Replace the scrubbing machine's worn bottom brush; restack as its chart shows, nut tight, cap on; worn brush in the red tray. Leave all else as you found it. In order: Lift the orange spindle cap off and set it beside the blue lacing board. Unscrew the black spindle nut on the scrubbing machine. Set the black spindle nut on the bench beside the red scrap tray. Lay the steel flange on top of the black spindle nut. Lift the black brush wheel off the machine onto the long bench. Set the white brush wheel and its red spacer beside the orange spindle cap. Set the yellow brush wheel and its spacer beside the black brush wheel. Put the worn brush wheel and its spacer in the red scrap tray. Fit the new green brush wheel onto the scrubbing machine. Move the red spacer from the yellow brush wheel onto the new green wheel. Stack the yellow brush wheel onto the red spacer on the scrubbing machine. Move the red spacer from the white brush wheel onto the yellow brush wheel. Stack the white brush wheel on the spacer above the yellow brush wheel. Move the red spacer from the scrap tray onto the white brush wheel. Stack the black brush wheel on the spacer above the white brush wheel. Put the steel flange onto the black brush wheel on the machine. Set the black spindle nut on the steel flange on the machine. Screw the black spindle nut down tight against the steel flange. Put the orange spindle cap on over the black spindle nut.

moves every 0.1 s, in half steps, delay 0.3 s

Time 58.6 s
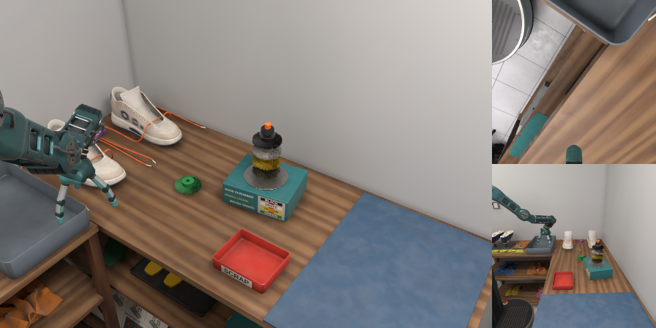C536 R386728515500600500553500585148t500416653i573542653m427542653e395652467

hold
R504496512509498498500
R510490527522494496500
R518482541526486495500
R522474553521478495500
R525470561518476491500
R525468561522476489500
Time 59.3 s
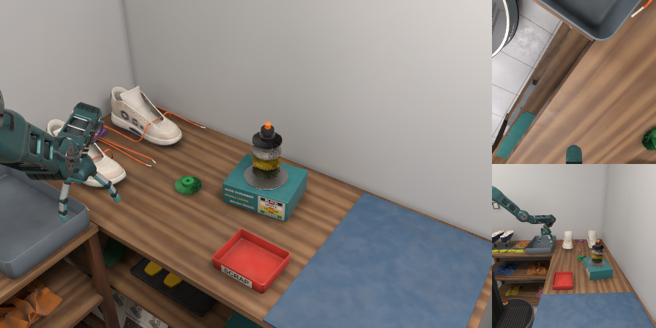C536 R387727519502599510550491586148t500416653i573542653m427542653e395654464

R525464558525476489500
R526458555525474489500
R528454551523474488500
R530452548521474485500
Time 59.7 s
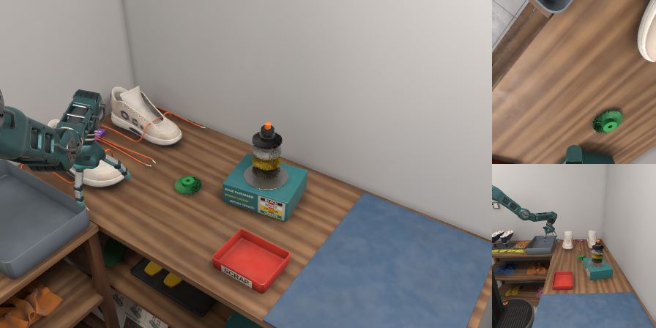C536 R393720532505596526533474591148t500416653i573542653m427542653e396651467

R530450545518474484500
R531448542517474483500
R531444539516474481500
R530442535516474481500
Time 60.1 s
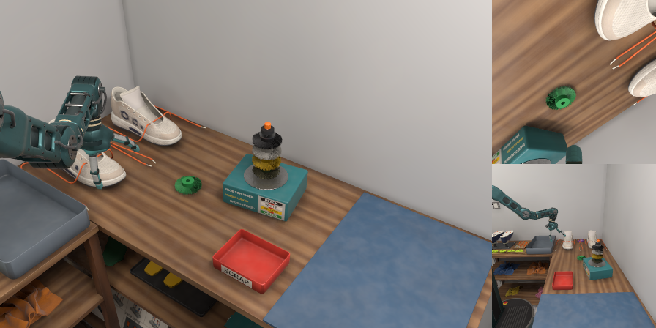C536 R399711542507591541514459590148t500416653i573542653m427542653e396650469

R531438532515474479500
R532436531513474478500
R535434527511476475500
R537432523508476474500
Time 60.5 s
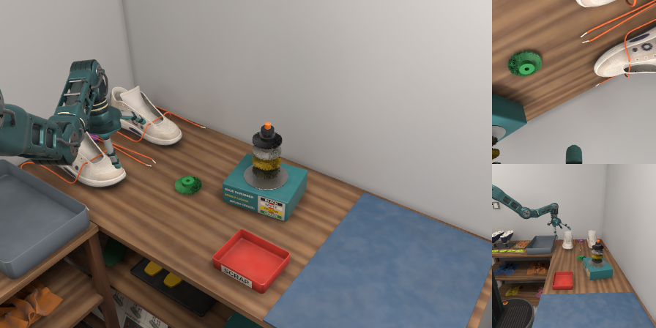C536 R407697552509583554487447584148t500416653i573542653m427542653e397648470

R536430518508478474500
R538428514507478472500
R539426509506480471500
R541422505505482469500
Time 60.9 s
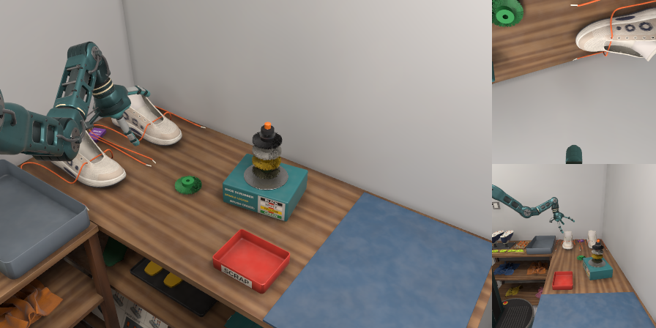C536 R415682558513577562462446575148t500416653i573542653m427542653e398647471

R543420498501484467500
R544420492498484467500
R545418487498486467500
R546418478495490466500
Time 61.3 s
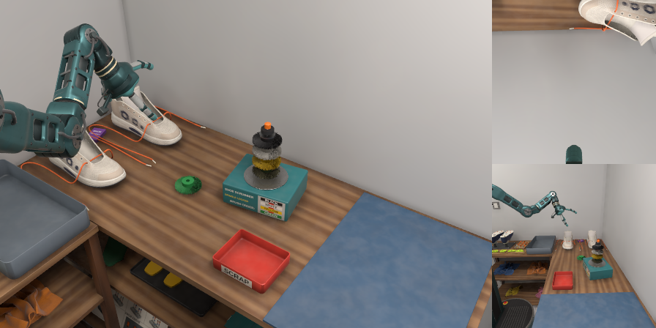C536 R423665559520571567440455566148t500416653i573542653m427542653e398645473

R548416467492494466500
R548416460491496467500
R547420453489500468500
R546424444486504471500
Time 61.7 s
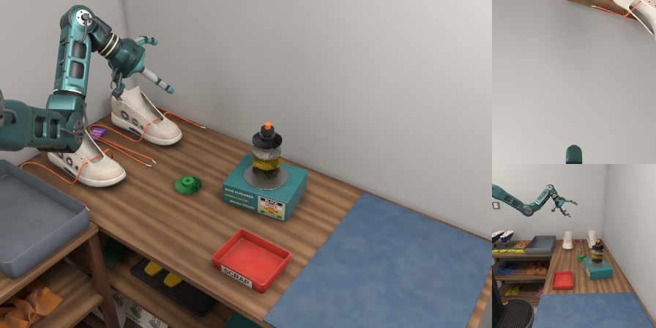C536 R434647555531568567425474561148t500416653i573542653m427542653e399643474

R543428436484506472500
R539432432484508475500
R534438425482512479500
R532444419481514481500
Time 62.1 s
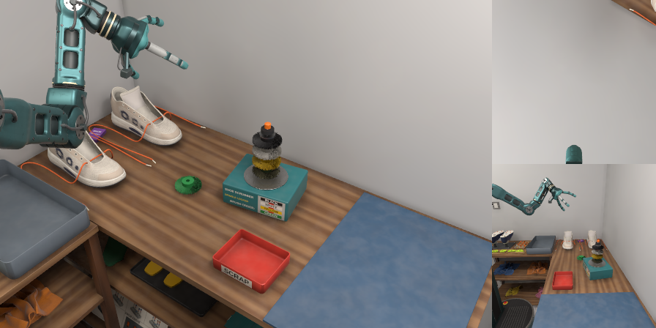C536 R444630544546565560422498562148t500416653i573542653m427542653e400641476

R528450413482516486500
R523454409482518489500
R516460407481518494500
R511468403480520497500
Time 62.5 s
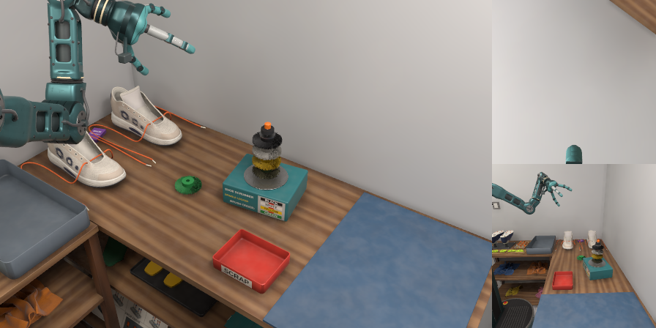C536 R452617526560565547428518567148t500416653i573542653m427542653e401639477

R504476400480522500500
R497480398482522503500
R491488397483522507500
R484496397484522512500
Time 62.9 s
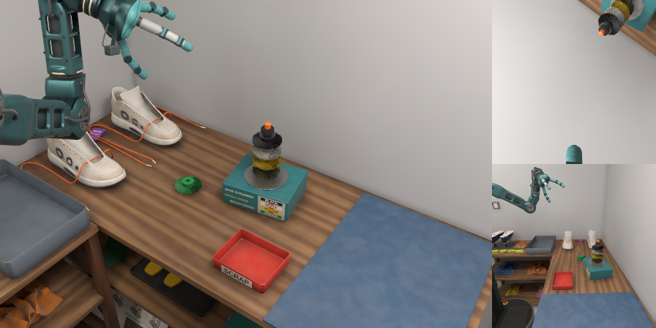C536 R455609505568567529439530573148t500416653i573542653m427542653e402637478

R475502399485522516500
R469508401485520521500
R461516407489520525500
R456522413490518527500
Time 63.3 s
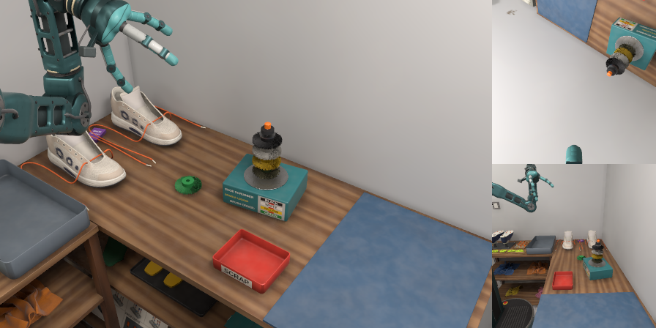C536 R451607482566574510449535578148t500416653i573542653m427542653e403635479

R458522429492514526500
R467516448494510522500
R478510469497506512500
R492504489499504506500
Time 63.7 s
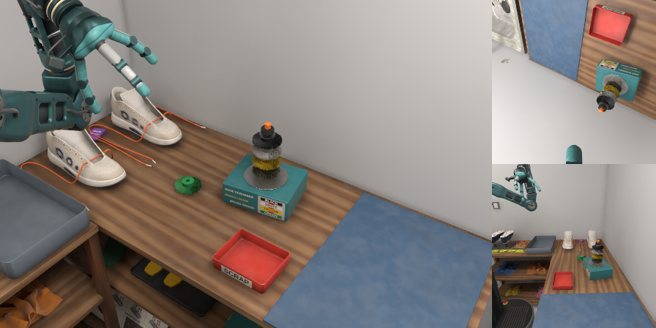C536 R442611462552585496453532582148t500416653i573542653m427542653e404633481

hold
R501500502
hold
B500500497
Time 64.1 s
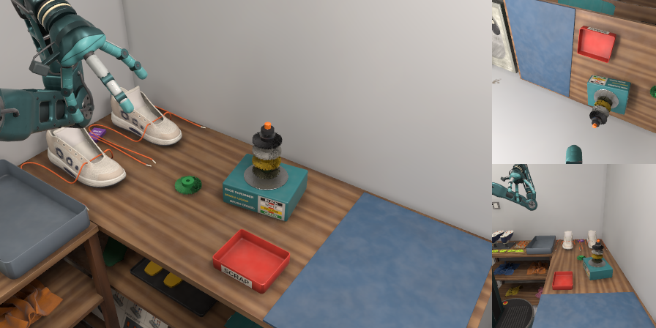C536 R438613456544589493454529584148t500416653i573542653m427542653e405632481

B500500490
B500500480
R502500499 B500500470
B500500461
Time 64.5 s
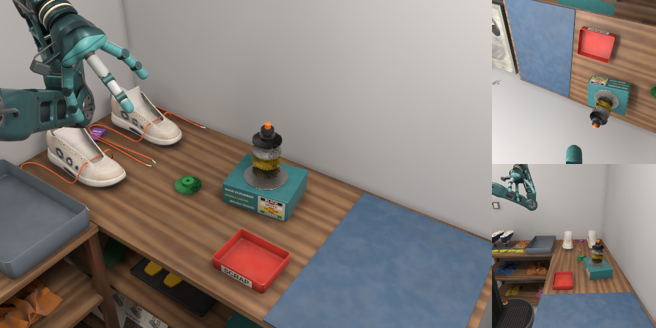C536 R438613456544589493455529584148t500416653i573542653m427542653e405632481

B500500452
B500500445
R502500499 B500500438
B500500432
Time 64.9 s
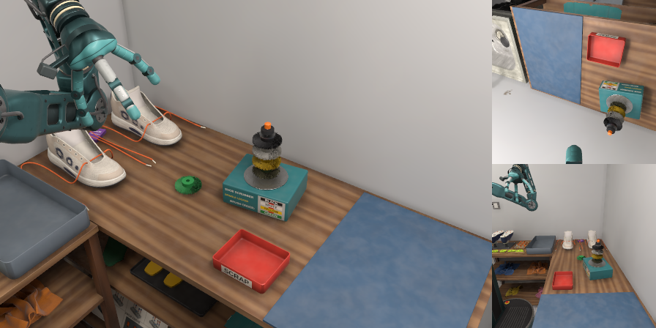C536 R444613450543589489463529588148t500416653i573542653m427542653e413632479

B500500427
B500500423
B500500421
B500500419
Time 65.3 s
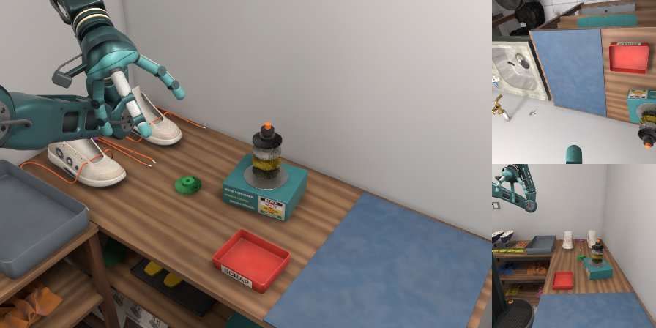C536 R455613438540589480481529594148t500416653i573542653m427542653e429632472

B500500419
B500500420
B500500423
B500500426
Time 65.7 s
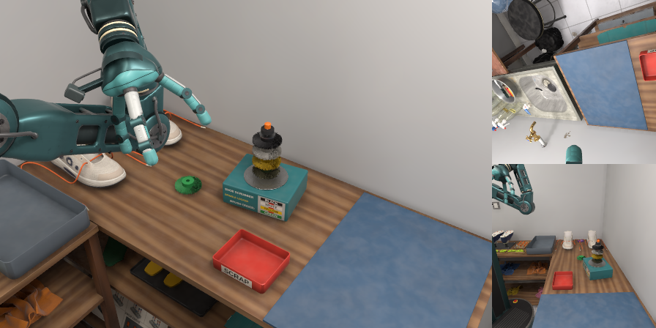C536 R464613419534589471504529596148t500416653i573542653m427542653e447632460

B500500431
B500500436
B500500443
B500500451
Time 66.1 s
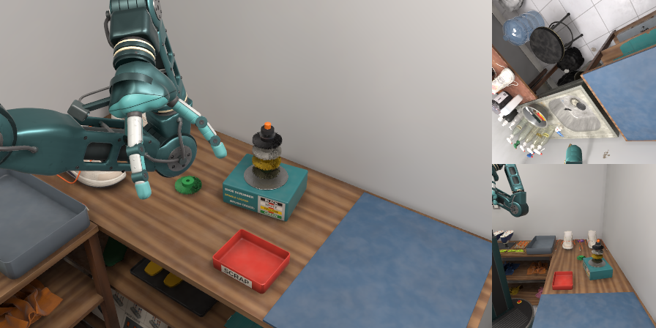C536 R469613400527589464525529592148t500416653i573542653m427542653e461632443

B500500460
B500500469
B500500479
B500500488
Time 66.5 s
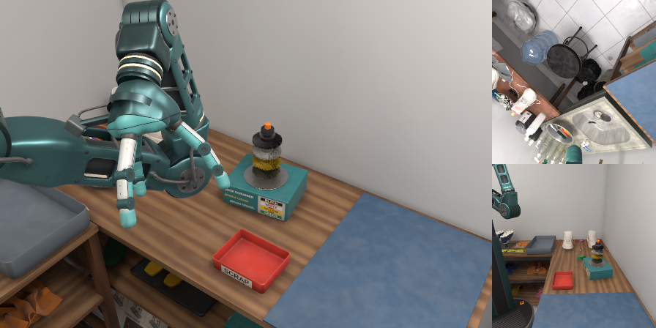C536 R469613386521589460540529587148t500416653i573542653m427542653e469632429

R500500503
hold
hold
hold
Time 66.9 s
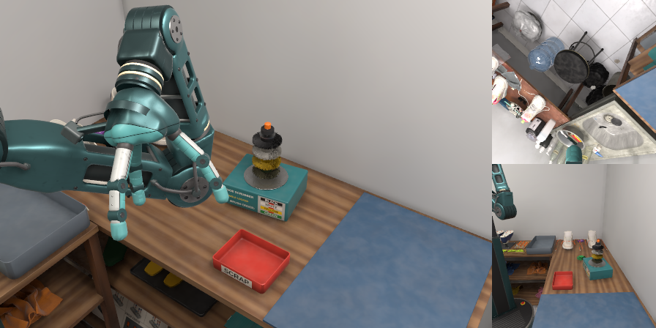C536 R469613381518589459545529584148t500416653i573542653m427542653e472632423

hold
hold
B504500506
B512500517
B521501531
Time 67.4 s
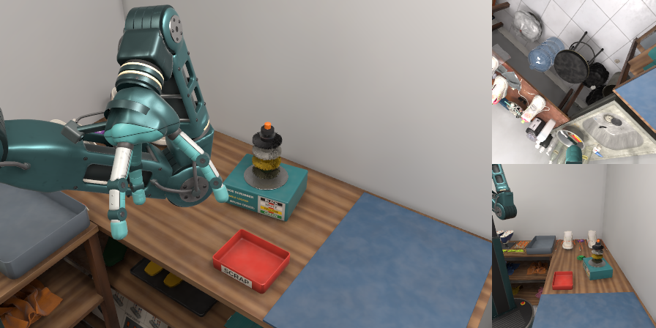C536 R469613382519589459545529584148t500416653i573542653m427542653e472632423

B529501544
B536502554
R509502506 B542502563
B547503570
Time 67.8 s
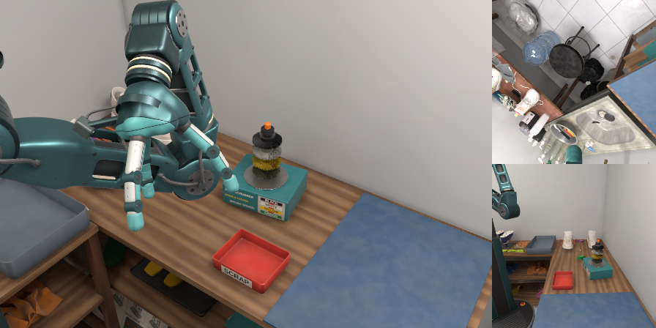C536 R474612387522589461539529587148t500416653i573542653m427542653e475632427

B550503574
B551504575
R500500503 B550504574
B548503570
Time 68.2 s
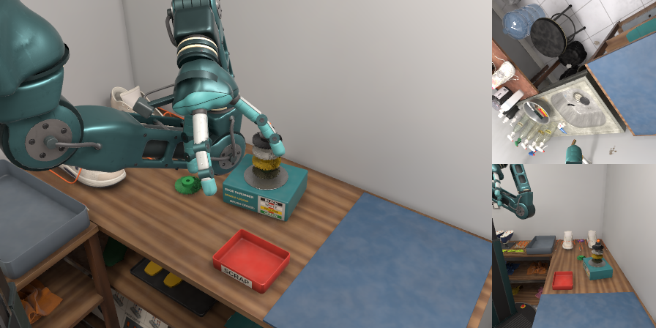C536 R493613408528590466522529593148t500416653i573542653m427542653e484632445

B544503564
B538502557
B532502547
B524501535
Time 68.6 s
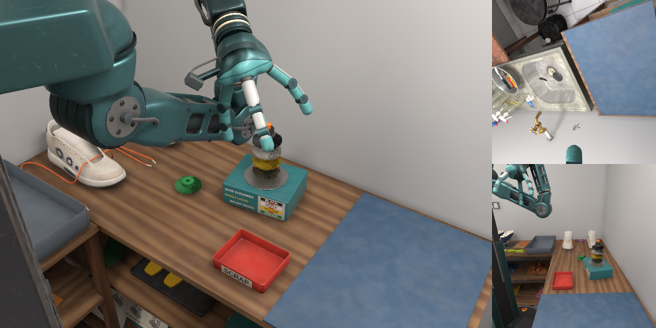C536 R508613434535589472501529596148t500416653i573542653m427542653e491632469

B516501523
B507501510
R497498492
hold
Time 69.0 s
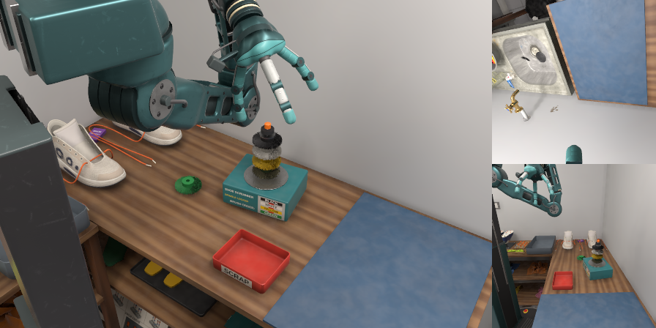C536 R514613452538589477488529595148t500416653i573542653m427542653e492632485

hold
R500500500
hold
hold
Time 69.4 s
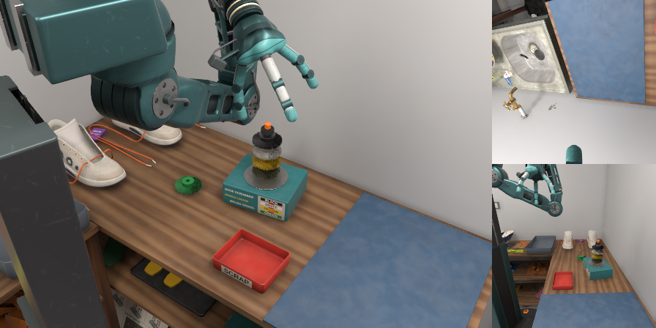C536 R514613452539589478487529595148t500416653i573542653m427542653e492632487

hold
hold
hold
R514490512494492499500 B500500500
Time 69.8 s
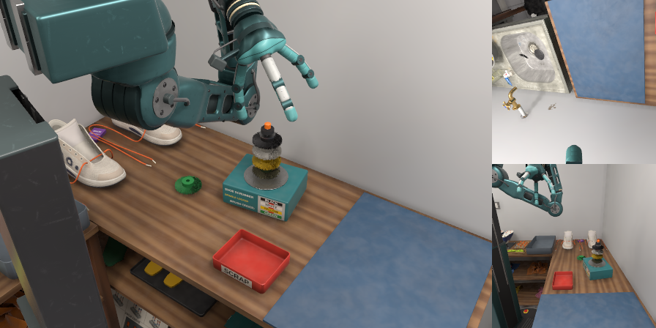C536 R514613452539589478487529595148t500416653i573542653m427542653e492632487

R531480529488482497500t500503500i498499500m502499500
R542474544482476496500t500508500i493496500m507496500
R547470550480472497500t500512500i490494500m510494500
R549472556480468497500t500510500i490495500m510495500
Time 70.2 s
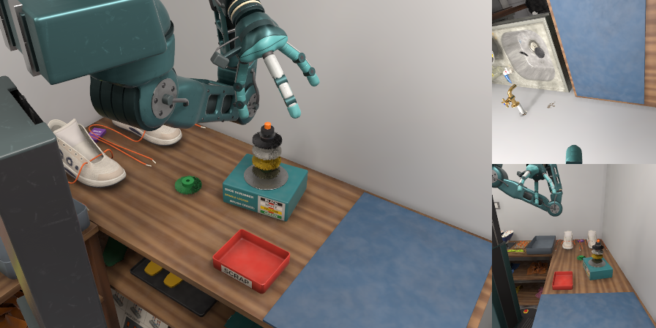C536 R516611454540589477483532593148t500416653i573542653m427542653e492632487

R547476560480468497500t500508500i491495500m509495500
R546480566483468497500t500505500i491495500m509495500
R545484571484466499500t500505500i491495500m509495500
R541490576484464499500t500506500i491495500m509495500
